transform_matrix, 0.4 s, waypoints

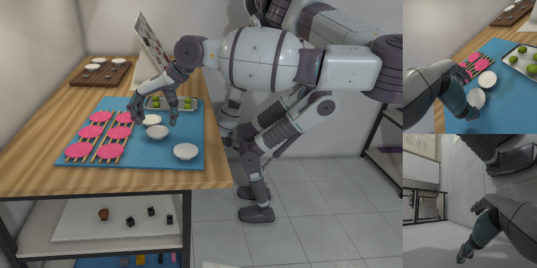R 6 -358 232, -80 -60 1, -47 62 -62, 119, tips 21 -14 152, 30 130 154, 6 130 155. L 493 513 893, 1 0 -100, -99 10 -1, 80, tips 21 -7 153, 33 -108 155, 9 -108 154. Base. Camera 333 1229 1306, 2 -84 -54, -100 -5 3
right matrix: -0.371 -0.473 -0.799 0.006 0.501 0.623 -0.601 -0.358 0.782 -0.623 0.006 0.232; gripper: 0.119; thumb: 0.021 -0.014 0.152; index: 0.030 0.130 0.154; middle: 0.006 0.130 0.155
left matrix: -0.103 -0.995 0.011 0.493 -0.995 0.103 -0.002 0.513 0.001 -0.011 -1.000 0.893; gripper: 0.080; thumb: 0.021 -0.007 0.153; index: 0.033 -0.108 0.155; middle: 0.009 -0.108 0.154
base: 0.000 0.000 0.000

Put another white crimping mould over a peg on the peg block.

right matrix: -0.371 -0.471 -0.800 0.006 0.500 0.625 -0.600 -0.357 0.783 -0.622 0.004 0.232
left matrix: -0.105 -0.994 0.008 0.491 -0.994 0.105 0.001 0.515 -0.002 -0.007 -1.000 0.893
